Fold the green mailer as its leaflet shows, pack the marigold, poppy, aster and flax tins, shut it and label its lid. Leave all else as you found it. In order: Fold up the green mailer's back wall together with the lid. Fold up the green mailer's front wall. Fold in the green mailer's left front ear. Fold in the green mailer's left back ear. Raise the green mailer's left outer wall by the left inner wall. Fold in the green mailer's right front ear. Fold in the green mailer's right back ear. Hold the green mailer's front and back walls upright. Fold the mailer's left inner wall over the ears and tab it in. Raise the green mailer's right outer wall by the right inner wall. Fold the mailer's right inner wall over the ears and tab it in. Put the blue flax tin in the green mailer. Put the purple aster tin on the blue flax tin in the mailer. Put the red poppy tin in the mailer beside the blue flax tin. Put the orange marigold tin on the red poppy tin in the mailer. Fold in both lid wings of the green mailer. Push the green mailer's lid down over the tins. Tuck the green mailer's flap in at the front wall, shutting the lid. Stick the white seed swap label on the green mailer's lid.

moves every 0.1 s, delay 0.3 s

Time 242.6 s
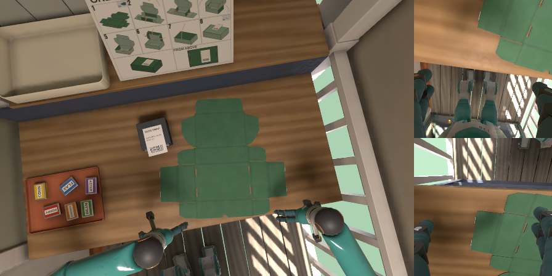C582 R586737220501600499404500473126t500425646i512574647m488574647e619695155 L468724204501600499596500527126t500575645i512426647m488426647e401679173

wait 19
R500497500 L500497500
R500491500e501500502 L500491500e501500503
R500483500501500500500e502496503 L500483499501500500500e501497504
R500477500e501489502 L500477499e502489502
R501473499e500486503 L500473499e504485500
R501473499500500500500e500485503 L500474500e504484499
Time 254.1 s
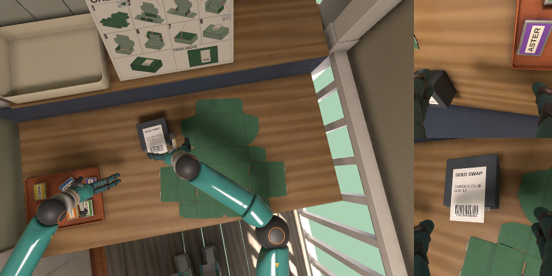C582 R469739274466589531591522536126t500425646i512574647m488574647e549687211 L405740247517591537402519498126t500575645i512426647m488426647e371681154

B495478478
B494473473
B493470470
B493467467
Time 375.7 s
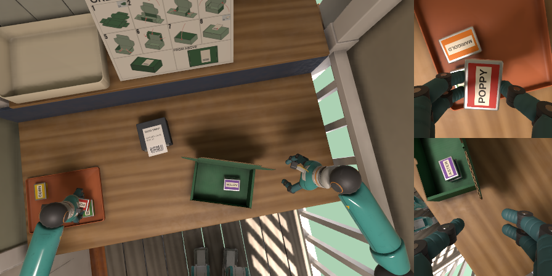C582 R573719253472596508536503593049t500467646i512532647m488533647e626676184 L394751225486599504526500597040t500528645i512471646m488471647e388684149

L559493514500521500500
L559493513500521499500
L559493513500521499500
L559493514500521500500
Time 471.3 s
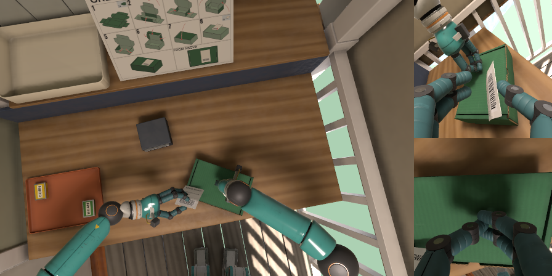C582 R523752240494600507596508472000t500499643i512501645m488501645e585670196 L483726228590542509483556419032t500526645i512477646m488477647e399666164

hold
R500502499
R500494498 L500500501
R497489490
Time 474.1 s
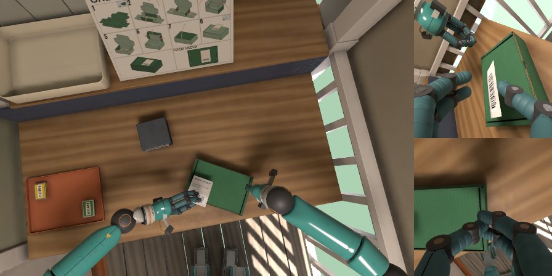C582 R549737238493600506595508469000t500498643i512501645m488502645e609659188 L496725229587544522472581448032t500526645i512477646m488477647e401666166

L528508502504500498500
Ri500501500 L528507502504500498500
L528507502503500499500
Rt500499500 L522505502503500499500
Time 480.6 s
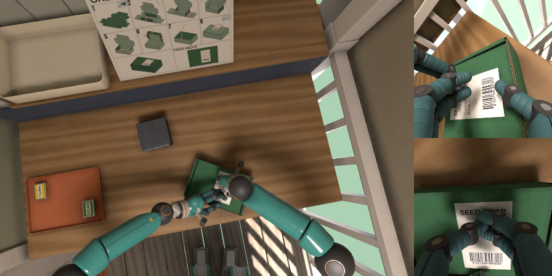C582 R524752245493600507595509469000t500498642i512500644m488501644e584673197 L516745227582556512469561427030t500524646i512477646m488477647e420667185

R500509499 L456475507i500489500m500489500
R499500498 L454477512e480490476
R498491495 L454477513e477500476
R494490485 L453477512e478504477
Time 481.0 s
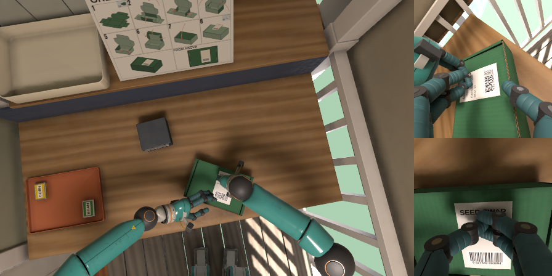C582 R524752245493600507595509469000t500498643i512500644m488501644e584673197 L498732227582556513470561427057t500538646i512463647m488463647e411657174

R492495475t500517490 L456479510e482505480
R495506481i500486492e501494499 L473488506e490505489
R498510494 L491496502
R500512500
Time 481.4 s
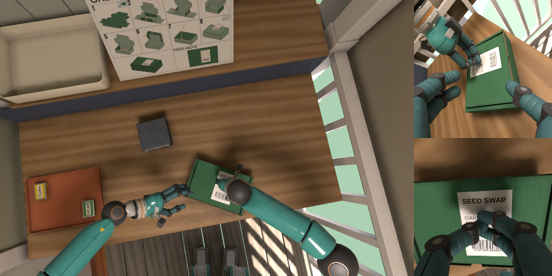C582 R522750239494600507595508469000t500498643i512501645m488501644e586669196 L480723231582556512469561427059t500539646i512462647m488462647e402658164

R501513500
R500510500
hold
hold
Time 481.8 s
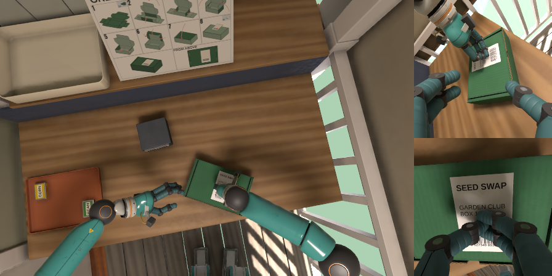C582 R522752237493600507595509469000t500499643i512500644m488501644e585669196 L478721231582556512469561427059t500539646i512462647m488462647e401658162

R500508500 L500501502
R500499499
R499490495
R494489483
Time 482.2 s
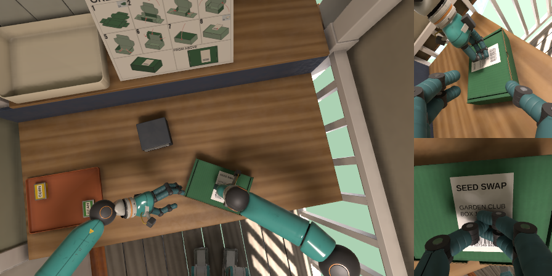C582 R522752237493600507595509469000t500499643i512500644m488501644e585669196 L478722231582556512469561427059t500539646i512462647m488462647e401658163

R491495473i500486493
R493504480
R498510493
R500514499
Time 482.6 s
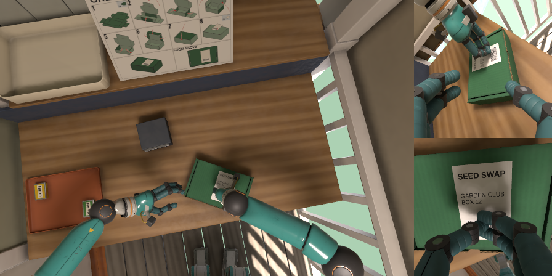C582 R519750229494600507595508469000t500499643i512501645m488501644e586665195 L478721231582556512469561427059t500539646i512462647m488462647e401658162

R500513500
R500509500t500515492i500488494m500489495
Rt500514492
Rt500517490i500487493m500487494
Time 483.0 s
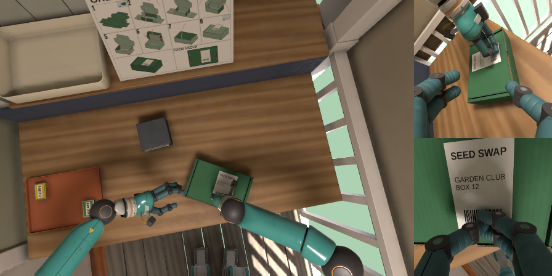C582 R519753229493600507595509469000t500499643i512500644m488501644e586667195 L478721231582556512469561427059t500539646i512462647m488462647e401658163

hold
hold
R502489500t500516491m500488494
R506470498t500504496i500499498m500499498
R516462494503499500500t500481502i500521502m500514501e520470489
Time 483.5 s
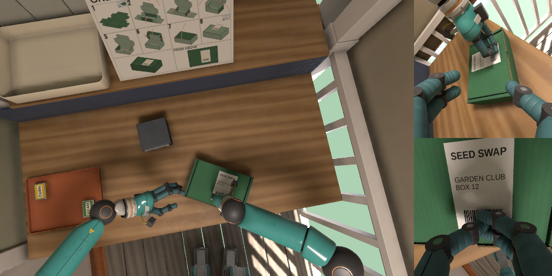C582 R519753229493600507595509469000t500499643i512500644m488501644e586667195 L478722231582556512469561427059t500539646i512462647m488462647e401658163

R530470488505499500500t500467503i500535502m500534502
R538477486505500500500
R541482486505500499500t500478501i500521500m500523501
R542483486506500499500m500511500
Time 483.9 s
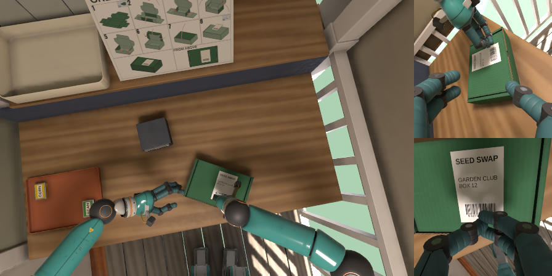C582 R524741227494599509595509470002t500490643i512510646m488508645e595656191 L478722232582556512469561427059t500539646i512462647m488462647e401658162

R542483485506500499500
R542483485506500500500e540488472
R538485487505500500500e536489471
R523491492
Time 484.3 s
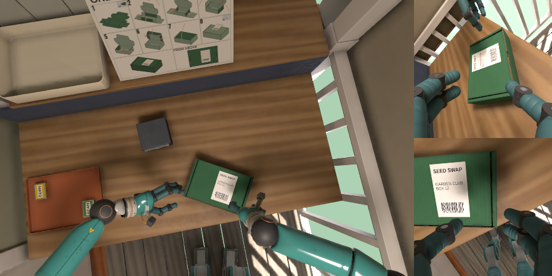C582 R542733221494598518595511471057t500462646i512537647m488537647e614649182 L478722232582556512469561427059t500539646i512462647m488462647e401658163

R508498497500500499500
R500500500500500499500
hold
hold
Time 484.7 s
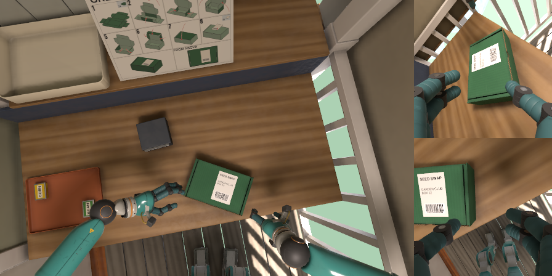C582 R555727216494597524595513472060t500461646i512538647m488538647e624647174 L478722231582556512469561427059t500539646i512462647m488462647e401658162

hold
hold
hold
hold
